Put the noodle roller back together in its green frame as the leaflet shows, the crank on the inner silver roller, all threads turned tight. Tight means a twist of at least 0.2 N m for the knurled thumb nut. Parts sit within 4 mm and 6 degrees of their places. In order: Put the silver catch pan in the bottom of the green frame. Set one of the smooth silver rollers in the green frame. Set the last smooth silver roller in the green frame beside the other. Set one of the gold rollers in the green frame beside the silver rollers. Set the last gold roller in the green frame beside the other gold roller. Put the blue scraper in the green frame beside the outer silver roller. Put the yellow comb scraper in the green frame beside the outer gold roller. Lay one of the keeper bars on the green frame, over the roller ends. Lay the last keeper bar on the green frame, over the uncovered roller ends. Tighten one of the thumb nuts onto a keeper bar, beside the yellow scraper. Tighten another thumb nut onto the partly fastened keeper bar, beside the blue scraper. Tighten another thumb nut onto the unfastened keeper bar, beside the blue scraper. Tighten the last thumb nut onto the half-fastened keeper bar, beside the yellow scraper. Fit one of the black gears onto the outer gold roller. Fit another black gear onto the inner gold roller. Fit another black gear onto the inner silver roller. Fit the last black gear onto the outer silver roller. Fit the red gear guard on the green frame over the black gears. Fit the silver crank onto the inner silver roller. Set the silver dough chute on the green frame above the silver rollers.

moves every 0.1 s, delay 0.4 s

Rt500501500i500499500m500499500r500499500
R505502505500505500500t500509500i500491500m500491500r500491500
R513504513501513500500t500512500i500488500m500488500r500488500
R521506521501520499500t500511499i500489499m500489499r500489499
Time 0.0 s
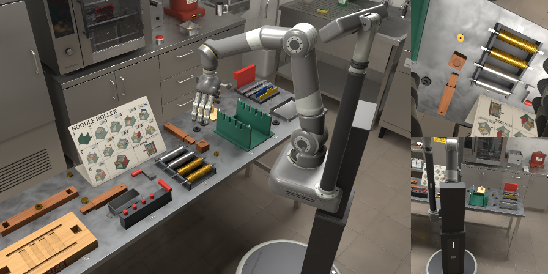C536 R508737629500600500456500410152t500408676i530590678m500590678r470590678e585634579

R527508526501525499500t500508499i500490499m500490499r500490499
R530511529501529499500t500507500i500489500m500489500r500489500
R532511531502531499500t500506500i500488500m500488500r500488500
R532510533502531500500t500507500i500488500m500488500r500488500
R533511533502531500500t500507499i500488500m500488500r500488500
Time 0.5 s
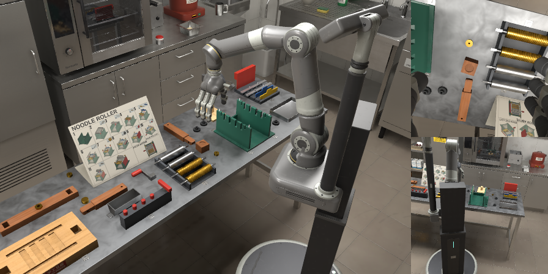C536 R514739636501600501436501423134t500420676i530577678m500577678r470577678e586634579

R533511533503532499500t500508499i500488500m500488500r500488500
R533511532503532499500t500509499i500488500m500488500r500488500
R532511532503531500500t500510500i500488500m500488500r500488500
R533511533503531500500t500510500i500488500m500488500r500488500
R533511533503532500500t500511500i500488500m500488500r500488500
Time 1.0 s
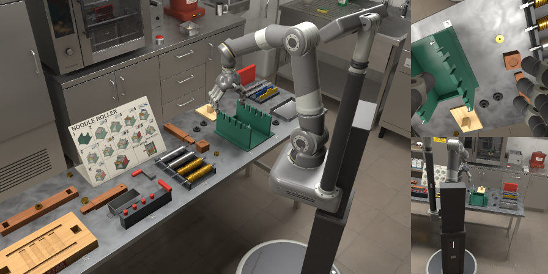C536 R532745654503600503404503472107t500429676i530559678m500559678r470559678e587634582

R532511532503532500500t500511500i500488500m500488500r500488500
R533511532504531500500t500511500i500488500m500488500r500488500
R533510533504531501500t500512500i500488500m500488500r500488500
R533510533504531501500t500512500i500488500m500488500r500488500
R533511533504531501500t500512500i500495500m500495500r500495500
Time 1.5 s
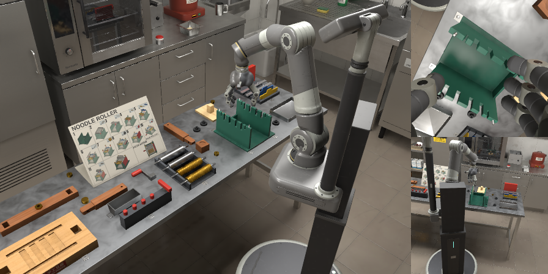C536 R550752672506600505406504534076t500443676i530542678m500542678r470542678e585636589

R532511532504532501500t500512500i500495500m500495500r500495500
R532511532505532501500t500512500i500497500m500497500r500497500
R533511532505531501500t500512500i500497500m500497500r500497500
R533511532505531501500t500501500i500499500m500499500r500499500
R532513532505531501500t500506498i500495499m500495499r500495499
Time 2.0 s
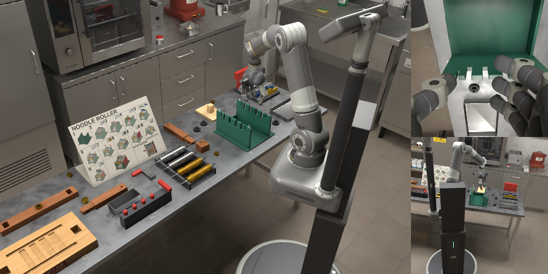C536 R568758690508599507442499582045t500459676i530527678m500527678r470527678e582641600

R531517531505530502500t500504500i500499500m500499500r500499500
R529522530505528502500
R529527528506527502500
R527531526505525501500t500504499i500498499m500498499r500498499
R526535526505524501500t500510496i500495498m500495498r500495498
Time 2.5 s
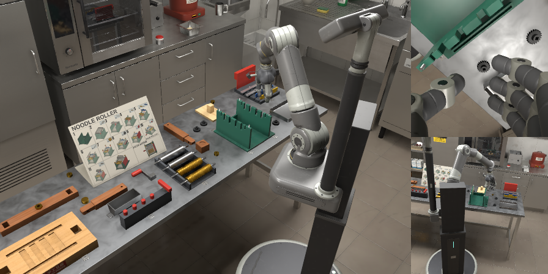C536 R587766710511599509505490599028t500471675i530522678m500522678r470522678e578651616

R525537525505524502500t500501500i500501500m500501500r500501500
R523535523505522502500
R520530520505519502500
R517526516504516501500
R511517510503510501500
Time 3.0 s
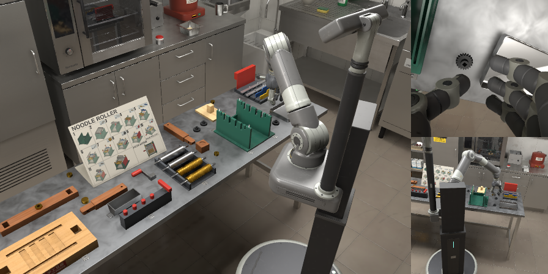C536 R601781723513599511548484586019t500477674i530520677m500520677r470520677e576663630

R504507504502504501500
hold
hold
hold
hold
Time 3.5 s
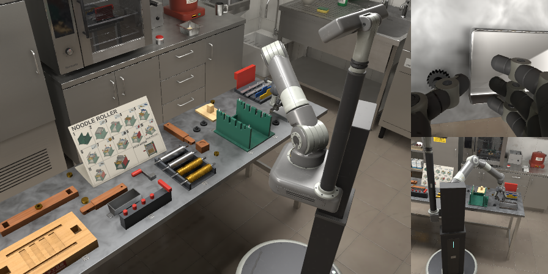C536 R610795732514598513572482567025t500475675i530523678m500523678r470523678e577677641

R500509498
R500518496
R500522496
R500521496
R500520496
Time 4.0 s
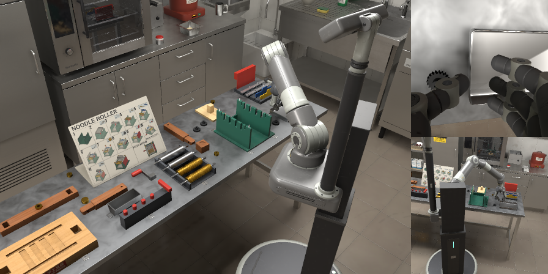C536 R610796732514598513571481568025t500475675i530523678m500523678r470523678e577677642

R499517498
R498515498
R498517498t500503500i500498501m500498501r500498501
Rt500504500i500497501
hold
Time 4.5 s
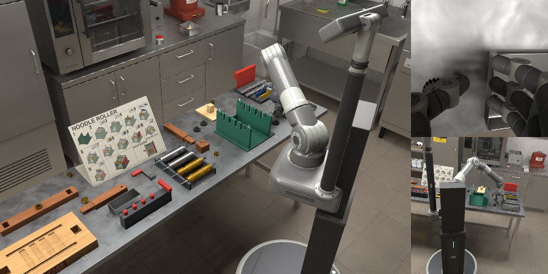C536 R610805730514598514571480567025t500475675i530523677m500523677r470523677e577681644

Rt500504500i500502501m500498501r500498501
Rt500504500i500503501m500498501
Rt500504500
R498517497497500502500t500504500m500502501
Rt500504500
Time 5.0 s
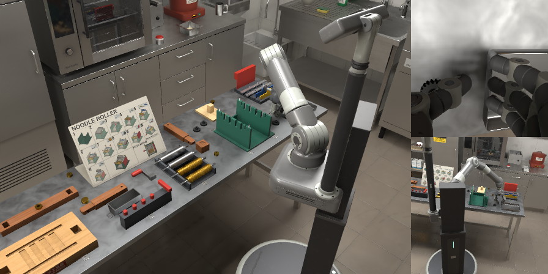C536 R611805731515598516571478567020t500478675i530521677m500521677r470521677e576681644

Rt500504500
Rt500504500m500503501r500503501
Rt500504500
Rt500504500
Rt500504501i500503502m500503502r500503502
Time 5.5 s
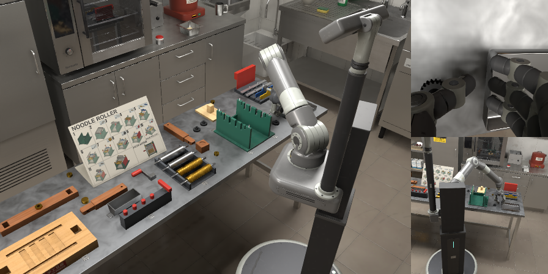C536 R611805731516597516571477567015t500483675i530522677m500522677r470522677e575681643

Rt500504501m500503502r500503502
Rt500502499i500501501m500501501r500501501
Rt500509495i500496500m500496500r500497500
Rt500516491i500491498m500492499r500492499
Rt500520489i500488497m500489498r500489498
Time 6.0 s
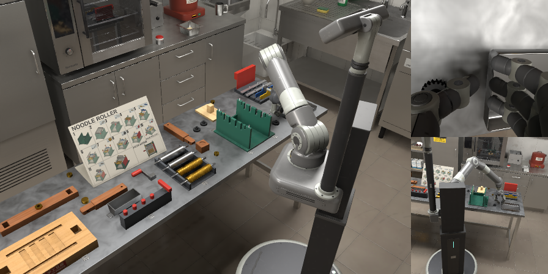C536 R610805730516597516571477567011t500489676i530523677m500523676r470523676e575681643

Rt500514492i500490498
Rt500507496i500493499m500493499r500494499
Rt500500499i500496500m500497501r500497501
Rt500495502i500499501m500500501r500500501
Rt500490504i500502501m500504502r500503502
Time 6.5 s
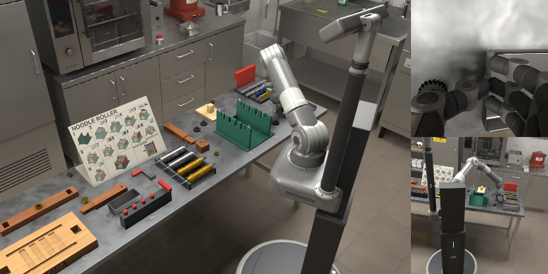C536 R611805731516597516571477567000t500502669i530519676m500519675r470519675e575681643

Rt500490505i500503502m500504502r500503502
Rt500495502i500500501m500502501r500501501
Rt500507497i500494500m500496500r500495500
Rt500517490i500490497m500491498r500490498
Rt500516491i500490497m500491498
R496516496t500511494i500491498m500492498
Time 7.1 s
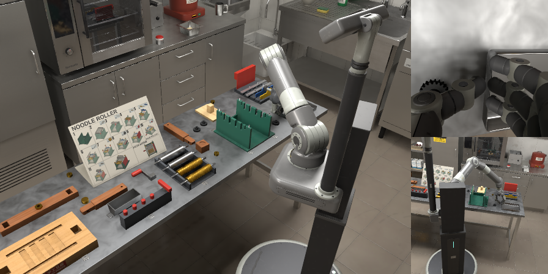C536 R611805731516597516571477567005t500493673i530522676m500522676r470522676e575681643

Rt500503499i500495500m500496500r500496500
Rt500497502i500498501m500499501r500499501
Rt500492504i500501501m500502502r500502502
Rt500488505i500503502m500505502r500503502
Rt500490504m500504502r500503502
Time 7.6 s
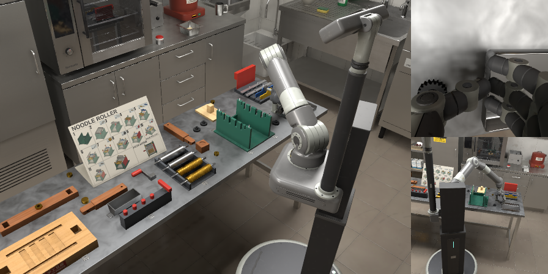C536 R611805731516597516571477567000t500502669i530519676m500519675r470519675e575681644

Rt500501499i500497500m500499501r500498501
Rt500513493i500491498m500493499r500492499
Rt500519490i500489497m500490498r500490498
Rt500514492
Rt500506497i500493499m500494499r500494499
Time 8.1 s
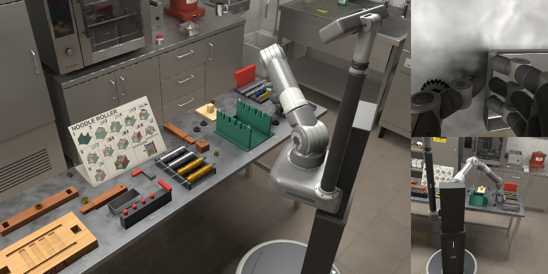C536 R611805731516597516571477567007t500492674i530522677m500522676r470522676e575681643

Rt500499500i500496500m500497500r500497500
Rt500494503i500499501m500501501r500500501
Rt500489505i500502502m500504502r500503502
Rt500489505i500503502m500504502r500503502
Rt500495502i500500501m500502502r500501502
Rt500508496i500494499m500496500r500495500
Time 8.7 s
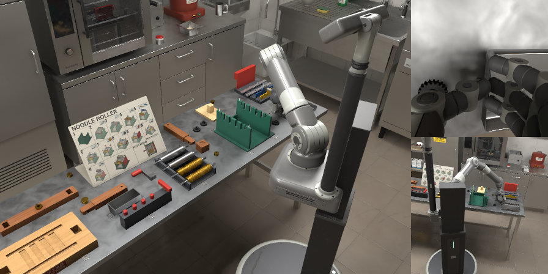C536 R611805731516597516571477567000t500502669i530519676m500520676r470519675e575681644

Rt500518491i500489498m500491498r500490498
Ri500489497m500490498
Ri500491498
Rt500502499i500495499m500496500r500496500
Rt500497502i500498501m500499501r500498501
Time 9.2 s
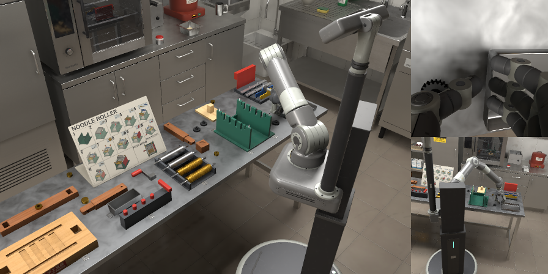C536 R611805731516597516571477567005t500493673i530521677m500522676r470522676e575681643

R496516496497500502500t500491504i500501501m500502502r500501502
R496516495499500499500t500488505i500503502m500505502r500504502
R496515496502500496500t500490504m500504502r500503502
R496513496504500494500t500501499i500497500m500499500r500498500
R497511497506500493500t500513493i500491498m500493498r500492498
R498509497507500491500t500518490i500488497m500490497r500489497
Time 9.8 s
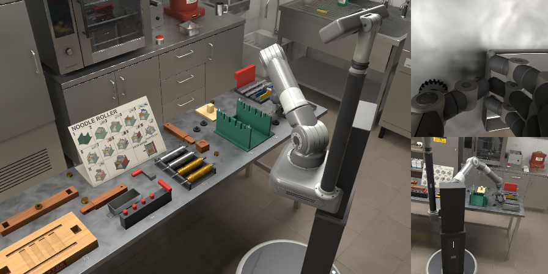C536 R611805731516597516571477567000t500499670i530520676m500520676r470520676e575681643

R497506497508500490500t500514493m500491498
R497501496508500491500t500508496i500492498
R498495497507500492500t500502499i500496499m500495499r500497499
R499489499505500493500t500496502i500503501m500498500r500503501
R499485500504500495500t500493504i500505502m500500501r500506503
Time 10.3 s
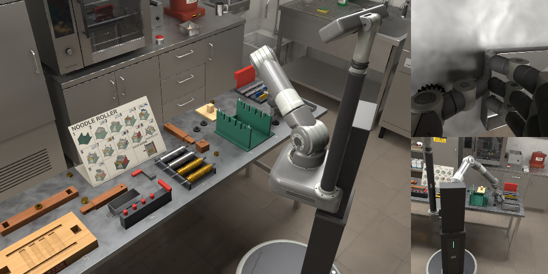C536 R610806730529591528566459563000t500501669i530519676m500520676r470519676e563682638

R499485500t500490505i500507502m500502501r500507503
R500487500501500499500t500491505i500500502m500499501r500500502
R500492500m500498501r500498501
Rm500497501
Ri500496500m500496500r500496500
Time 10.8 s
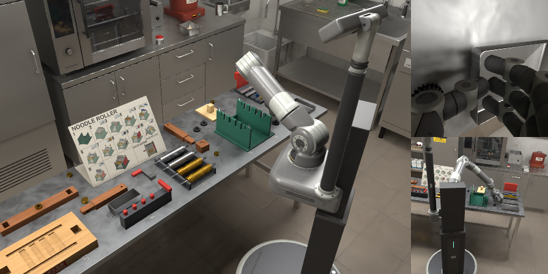C536 R610802730541582539560443557000t500500670i530516676m500520677r470517676e550685631

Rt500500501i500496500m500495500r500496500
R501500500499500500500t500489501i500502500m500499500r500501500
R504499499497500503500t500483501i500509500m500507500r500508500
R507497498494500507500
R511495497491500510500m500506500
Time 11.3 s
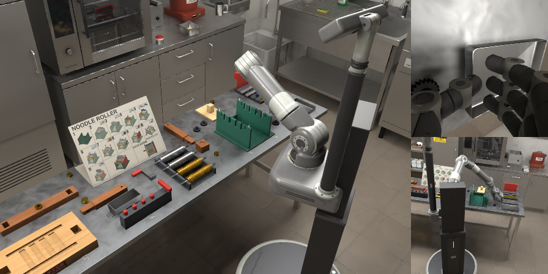C536 R610798730542582540559442556004t500491675i530516678m500518678r470517678e549683629

R512494497489500512500
R513494497488499512500
R513494497488499512500
R511494497490500511500
R508496498492500510500
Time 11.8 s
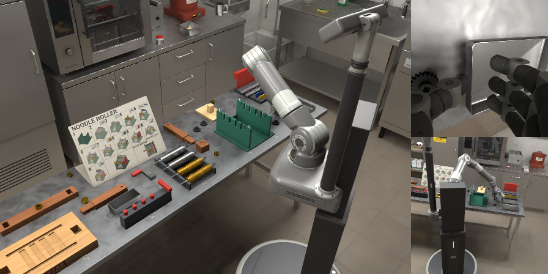C536 R613797728533589531565455562025t500475676i530523678m500523678r470523678e564675634

R504498499495500506500
hold
hold
hold
R500509500
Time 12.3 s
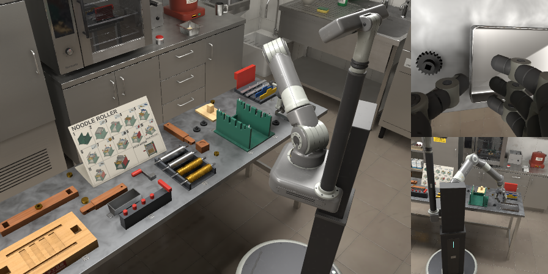C536 R618795727515598514570480568026t500474676i530523678m500523678r470523678e580673640

R500519499
R499523499
R499522499
R499519500
R500517500
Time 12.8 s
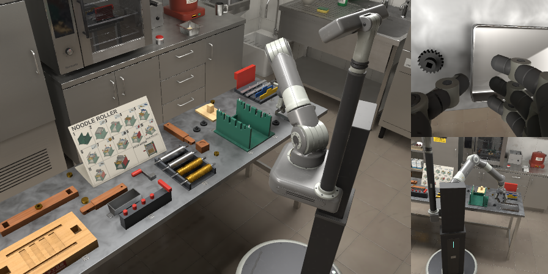C536 R618796727514598513571481568026t500474676i530523678m500523678r470523678e580674640

R500512500
R500508499
R500504499
hold
hold
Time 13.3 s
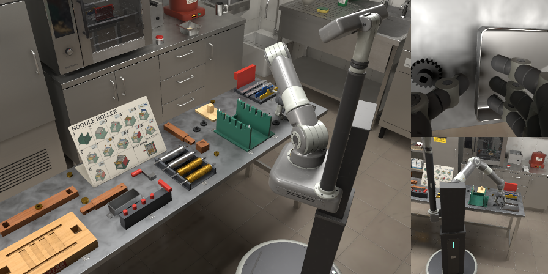C536 R618807727514598513571481568026t500474676i530523678m500523678r470523678e580679644

Rt500504500i500496500m500495500r500496500
hold
Ri500496500m500495500r500496500
Rt500504501i500496500m500494500r500496500
Rt500503501i500496500m500495500r500496500
Rt500503501i500496500m500494500r500496500
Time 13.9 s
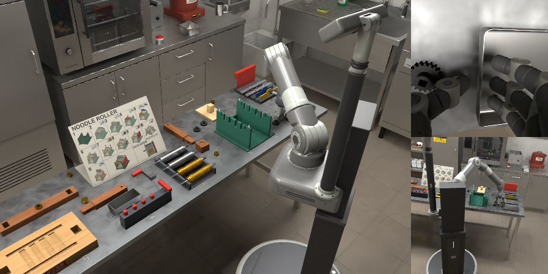C536 R618809726513598513571481568024t500476675i530523678m500523678r470522678e581680645

Rt500504500i500496500m500494499r500495500
Rt500504500i500496500m500494499r500496500
Rt500504500i500496500m500495500r500495500
R500501500t500504500i500495500m500501500r500495500
Rt500504501i500495500m500501500r500495500
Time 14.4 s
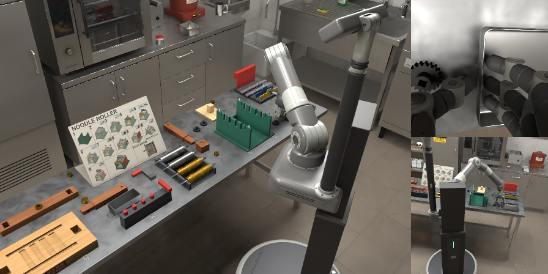C536 R618809726514598513571481568008t500482676i530516678m500514678r470516678e581680645

Rt500499500i500495500r500499500
Rt500503499i500498499m500496499r500498499
Rt500512494i500494497m500491497r500493497
Rt500520490i500490495m500487495r500489495
Rt500521489i500489495m500488495r500488495
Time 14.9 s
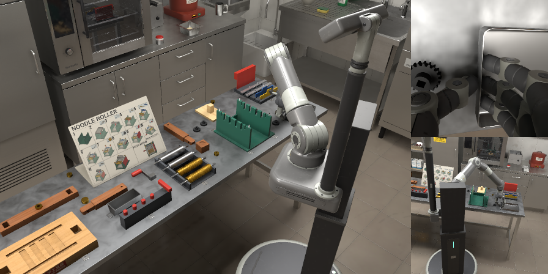C536 R618809726514598513571481568001t500487676i530511678m500512678r470511678e580680645

R499500500502500498500t500521489i500489495m500488495r500488495
R499499499504500496500
R499498499506500494500
R499497499508500491500i500489495
R499496499510500489500
R498496499511500489500
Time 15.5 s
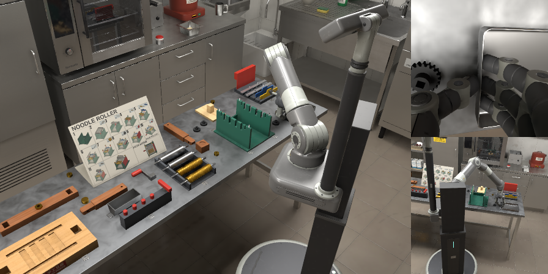C536 R618810726515598514571480568000t500489675i530509678m500509678r470509678e580680644

R499494499510500489500
R499491499509500490500
R499487499508500492500
R500485499506500494500t500519491i500486494m500486494r500486494
R500484499504500496500
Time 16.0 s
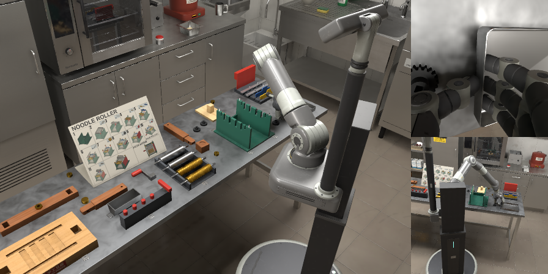C536 R618808726530591529566459563000t500489674i530510678m500510678r470510678e567680639

R499484500502500497500
R500487500t500518491m500484492r500484492
hold
hold
R500499500
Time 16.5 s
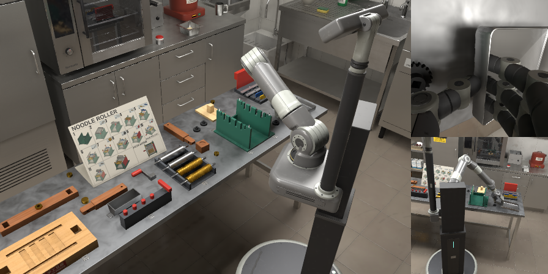C536 R617802726540583539560444557000t500490674i530512679m500512679r470511679e555681632

hold
R500499499502500499500
R500499500
R500495500
R500492500t500517492i500484492
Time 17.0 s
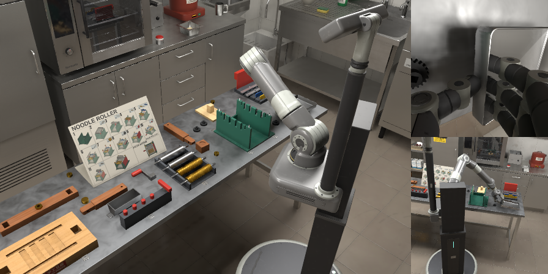C536 R617799726541583539559444557000t500490674i530512679m500512679r470511679e554680630

R500491499
R499491499
R499494500
hold
hold
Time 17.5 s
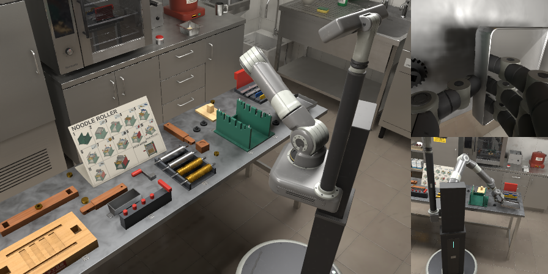C536 R618797726541582540559443557000t500490674i530512679m500511679r470511679e554679630

hold
B500500497
B500500493
B500500487
B500500481
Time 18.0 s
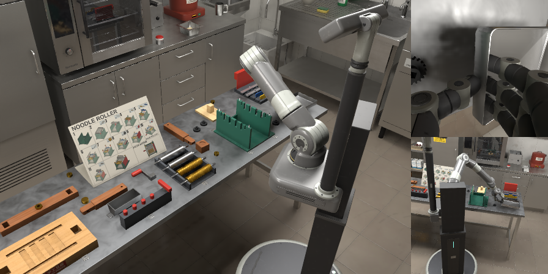C536 R617795726541582540559443557000t500490674i530512679m500511679r470511679e554678629

B500500476
R501499500 B500500471
B500500467
R501499499t500516493m500483492r500484492 B500500462
B500500457
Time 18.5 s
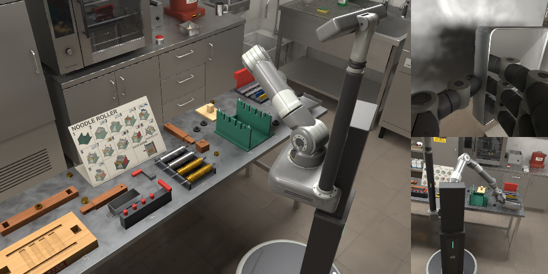C536 R625795726543582538562443554000t500490674i530512679m500511679r470511679e556678631

B500500452
B500500448
R501499500 B500500444
B500500440
B500500436
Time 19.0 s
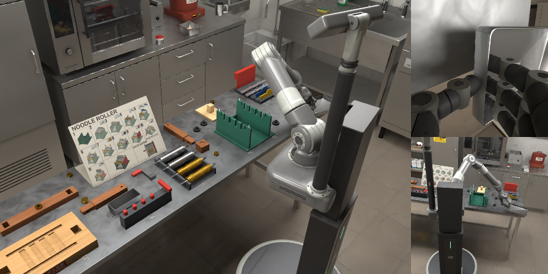C536 R650795723548582531569443545000t500489674i530512679m500511679r470511679e567678639

B500500432
B500500429
B500500427
B500500424
B500500422
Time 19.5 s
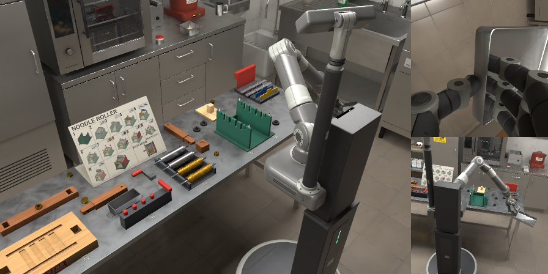C536 R687795712554582520577443528000t500489674i530512679m500511679r470511679e586678648

B500500420
B500500418
R500498499t500515494i500483492r500483492 B500500416
B500500416
B500500415
